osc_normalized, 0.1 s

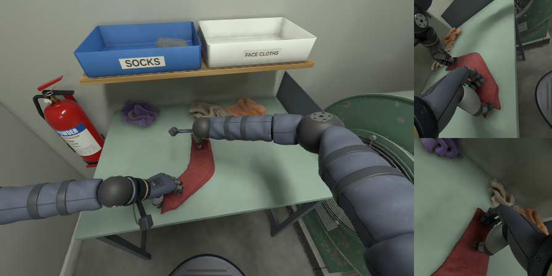R 613 36 819, 0 0 -100, 100 10 0, 54, tips 15 11 124, 21 81 124, 4 80 124, -13 78 122, -28 78 110. L 357 130 818, 0 0 -100, -66 75 0, 52, tips 15 -14 124, 20 -82 124, 4 -79 125, -13 -77 122, -28 -80 109. Base. Head 0 49. Camera 128 0 1399, 66 0 -75, 0 -100 0

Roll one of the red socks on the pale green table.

[0.010, 0.001, 0.000, 0.000, 0.000, 0.000, -0.11, 0.000, 0.022, 0.004, 0.001, -0.015, 0.002, 0.000, -0.016, 0.002, 0.000, 0.000, 0.000, 0.000, 0.000, 0.000, -0.005, 0.006, 0.001, 0.000, 0.000, 0.000, -0.11, 0.000, 0.000, 0.000, 0.001, 0.023, 0.009, 0.000, 0.000, 0.000, 0.000, 0.000, 0.000, 0.000, 0.000, 0.000, 0.000, 0.000, 0.000, 0.000, 0.000]
